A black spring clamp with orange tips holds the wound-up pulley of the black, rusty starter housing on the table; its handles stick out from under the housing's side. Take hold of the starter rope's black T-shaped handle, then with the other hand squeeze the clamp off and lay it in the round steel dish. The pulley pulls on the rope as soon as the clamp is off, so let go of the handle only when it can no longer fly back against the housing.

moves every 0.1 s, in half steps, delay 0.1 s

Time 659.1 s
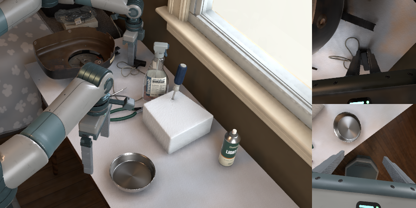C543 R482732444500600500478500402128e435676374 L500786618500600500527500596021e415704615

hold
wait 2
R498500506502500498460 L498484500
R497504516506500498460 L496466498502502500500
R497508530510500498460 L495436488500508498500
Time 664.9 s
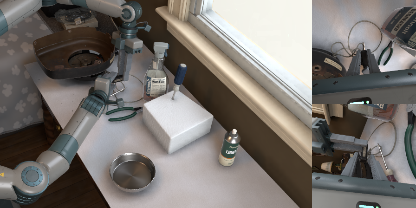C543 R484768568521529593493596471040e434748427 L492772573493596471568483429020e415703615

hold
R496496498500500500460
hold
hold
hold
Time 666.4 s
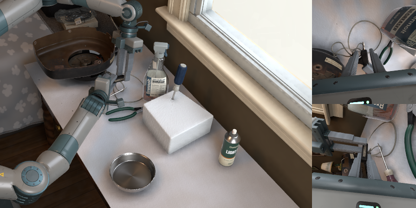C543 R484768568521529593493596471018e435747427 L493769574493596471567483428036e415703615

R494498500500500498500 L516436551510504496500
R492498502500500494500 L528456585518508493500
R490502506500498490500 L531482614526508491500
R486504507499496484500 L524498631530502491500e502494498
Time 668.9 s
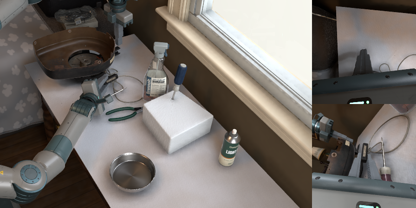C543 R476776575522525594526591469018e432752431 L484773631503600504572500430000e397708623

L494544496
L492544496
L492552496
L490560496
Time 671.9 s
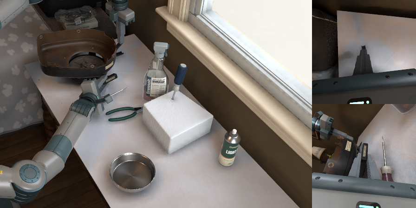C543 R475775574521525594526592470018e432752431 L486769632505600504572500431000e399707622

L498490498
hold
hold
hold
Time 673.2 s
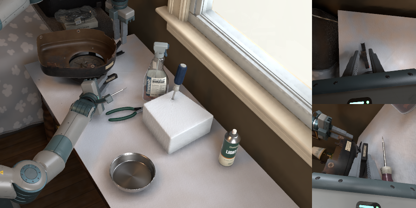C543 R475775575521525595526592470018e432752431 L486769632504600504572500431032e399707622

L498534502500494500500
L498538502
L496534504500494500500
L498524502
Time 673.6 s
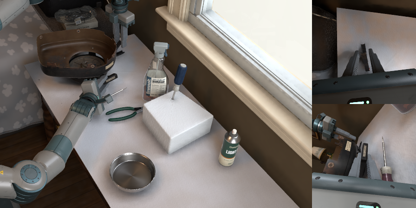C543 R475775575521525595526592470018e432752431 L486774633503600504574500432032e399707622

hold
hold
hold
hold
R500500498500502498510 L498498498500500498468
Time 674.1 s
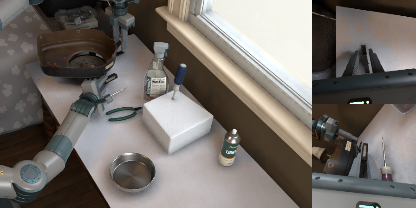C543 R475775575521525595526592470018e432752431 L486777633503600504575500433032e399708622

R500500498500502498507
hold
L496498500500500500500
hold
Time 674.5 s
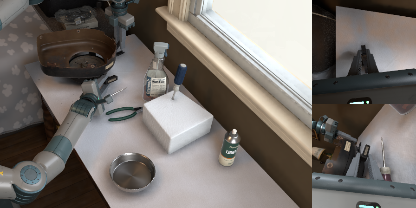C543 R476776574522525594527592470025e431753431 L486777633504600504575500434015e398708623

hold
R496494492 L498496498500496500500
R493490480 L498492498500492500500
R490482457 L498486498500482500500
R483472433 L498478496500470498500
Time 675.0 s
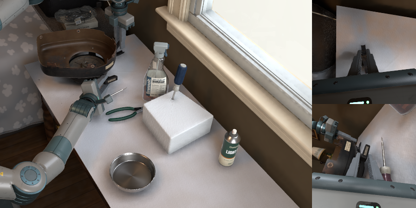C543 R476776574522525594527591470025e431753430 L486777633504600504576500435015e398708623

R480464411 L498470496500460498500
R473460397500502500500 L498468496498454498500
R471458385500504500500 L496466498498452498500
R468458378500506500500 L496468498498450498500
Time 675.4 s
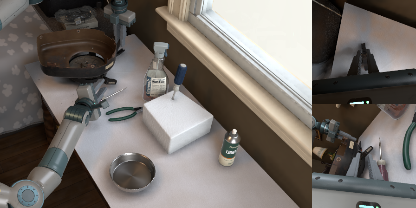C543 R473771561523525594526591469025e431759417 L486773633504600504587499451017e398708623

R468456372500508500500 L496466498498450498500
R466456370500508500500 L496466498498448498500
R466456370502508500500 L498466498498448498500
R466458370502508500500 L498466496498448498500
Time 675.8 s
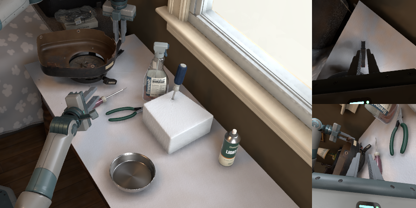C543 R468763538528525593525591468025e426768394 L486767633504600504598497481018e398707623

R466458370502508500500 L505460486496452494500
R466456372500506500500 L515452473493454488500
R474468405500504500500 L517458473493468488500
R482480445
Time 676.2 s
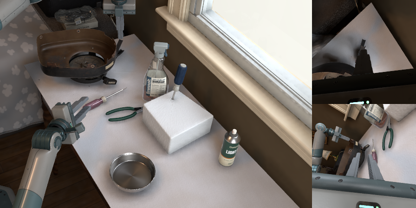C543 R463757520532525592523592467025e422770381 L487762631506600503600494505000e398707623

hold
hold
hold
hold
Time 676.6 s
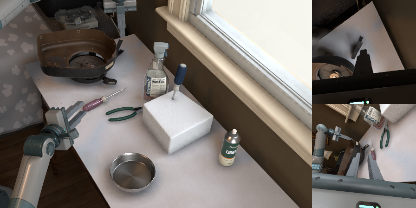C543 R461755513532525591523592467025e421769375 L488759629509600501599491513000e398706623

L496498500500506500536
L496502502502512502500
L494508506504522504500
L492512508504532504500
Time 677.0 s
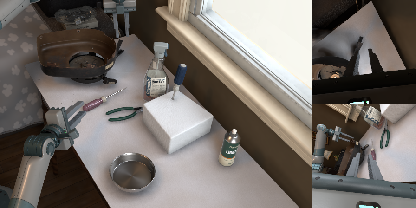C543 R461755513532525591523592467025e421769374 L488760629509600501599491510036e398706623

L490516510506542506500
L488518509506546506500
L487518511506548506500
L489518512506548506500
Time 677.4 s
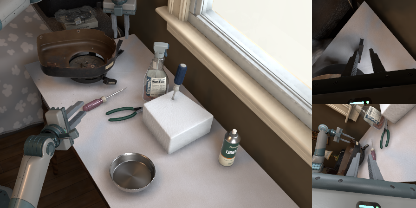C543 R461755513532525591523592467025e421769374 L487763631505600502599495487036e399707622

L489522512506548506500
L492528510506542506500
L492542508504530504500
L496556506
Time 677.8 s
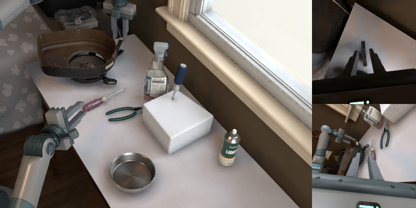C543 R461755513532525591523592467025e421769375 L485768633502600505592500460036e399707622

L498560504
L498554502
L498534500
hold
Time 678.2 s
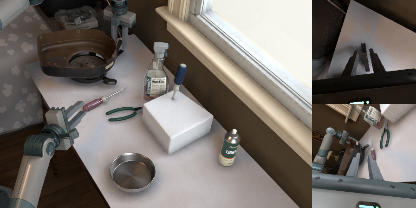C543 R461755513532525591523592467025e421769375 L485778634502600505591500458036e399708622

hold
hold
hold
R497494486500502500500 L498496498500500500464
R495492470500504500500
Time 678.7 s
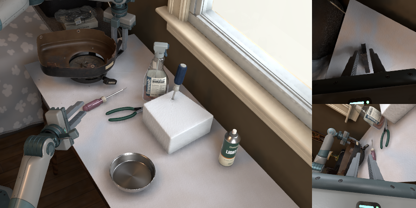C543 R461755513532525591523592467025e421769374 L485778634502600505591500458026e399708622

R493486440500508500500
R490482415500512500500
R489476393500514500500 L498488498500496500500
R488472379500516500500 L500478498500488498500
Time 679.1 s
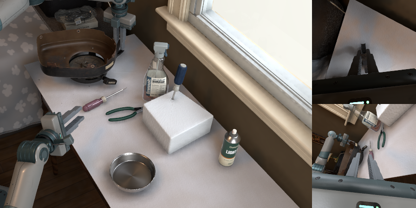C543 R460753501537525589521592466025e416770365 L485778634502600505591500458015e399708622

R488470373500518500500 L502464496500476498500
R486472369500518500500 L506452494500466498500
R486472369502518500500 L510442490500458498500
R486472369502518500500 L517438487498452498500
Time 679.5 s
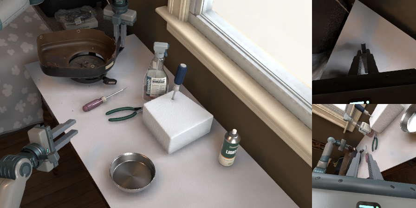C543 R458748480546525585517592464025e407769349 L486772633502600505596499473015e400708622

R486472369502518500500 L527436471498452494500
R486472371500518500500e429462397 L540438454496458490500
R488472377500516498500e426456401 L562448425497474482500
R489474387500514498500e428456411 L573462399495492476500
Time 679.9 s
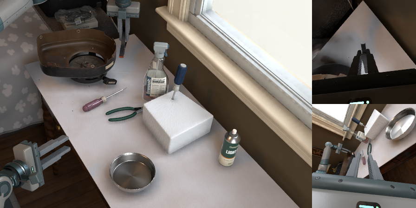C543 R457745462554525581513592463025e398766337 L491763628505600504600495495015e403706621

R490480409500512500500 L568474377495504472500
R493486436500508500500 L552476362495510470500
R496490464 L529478355495510472500
L513478352493510474500
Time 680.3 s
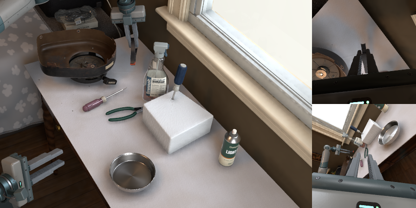C543 R455742447559525577511592462025e387760324 L502759609520598503598480495015e405705620

L499476350493510476500
R498498498 L491476349493510476500e492496502
L483476349495510478500e498494498
L479476351495510480500e506490496
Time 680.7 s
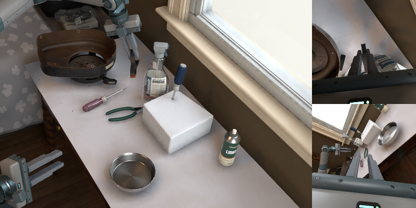C543 R455741446559525577511592462025e386759323 L503755585534594499594466491015e404706621

L475478351495510480500
L473478353495508480500
L473480351497508480500
L475482353497508482500
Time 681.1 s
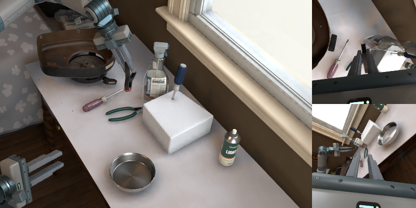C543 R455741446559525577511592462025e386759323 L499752561545589495588455488015e405704620

L481486351497510482500
L485488351495510482500e572482461
L489494349495508480500e584478450
L495498350497508480500
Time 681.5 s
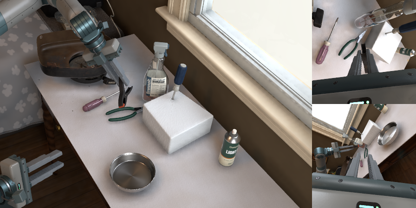C543 R455741446559525577511592462025e386759323 L496750537554584492583446484015e414703615

L503504350497508480500
L511510350497508480500
L521520353497508480500
L529528357497508480500e611510393
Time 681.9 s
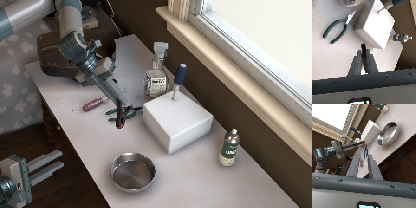C543 R455741446559525577511592462025e386759323 L497751513562577488575437482015e431700604

L538536362499506482500e607516389
L544542366499506482500e599524382
L546542372499506482500e587534388
L543542384499506482500e573536393
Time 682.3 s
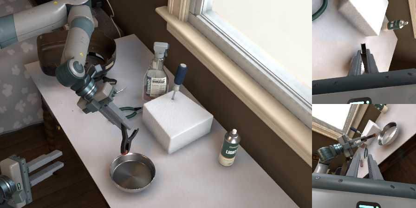C543 R455741446559525577511592462025e386759323 L503757490569571486568429480015e449702586

L536534408499504486500
L527522433498504490500
L514510463
L505504482
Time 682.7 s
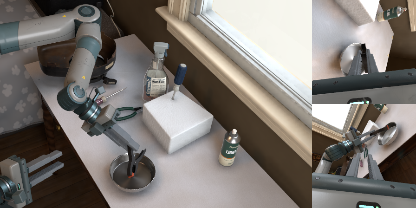C543 R455741446559525577511592462025e386759323 L509763475574565483562424479015e459707571

L500500496500500498500
hold
hold
hold
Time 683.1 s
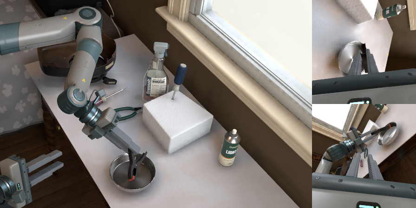C543 R455741446559525577511592462025e386759323 L510764474575564483561424479015e460708569

hold
hold
R500500502 L500498502
hold
hold
L498498502
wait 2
L498510500
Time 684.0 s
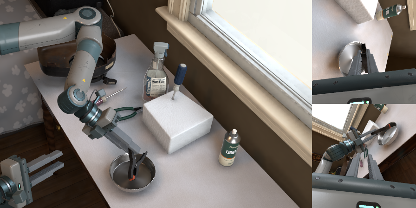C543 R456742446559525577511592462025e386759323 L510764474575564483561424479015e460708569

L498526500
L498544500
L498554500
L498554500
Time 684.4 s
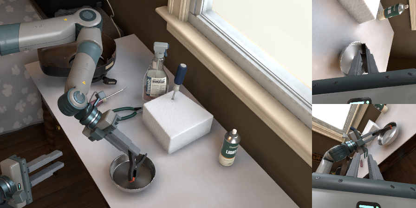C543 R455742446559525577511592462025e386759323 L510767474575564483561424479015e460710569

L498548500
L498532500
L498516502
hold
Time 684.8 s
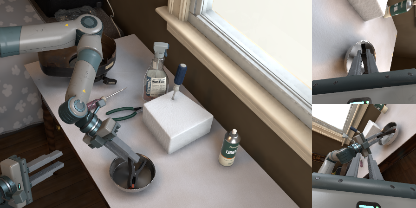C543 R455742446559525577511592462025e386759323 L510775473575564483561423479015e460716568

hold
L500502504502498502515
hold
L500500504
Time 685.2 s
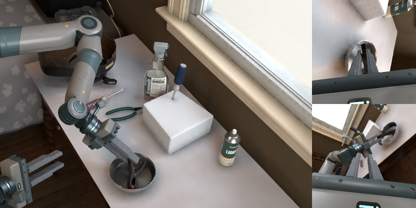C543 R455742446559525577512592462025e386759323 L510776473575564482561423479022e460716568

hold
L496494502
L488490503
L478484505
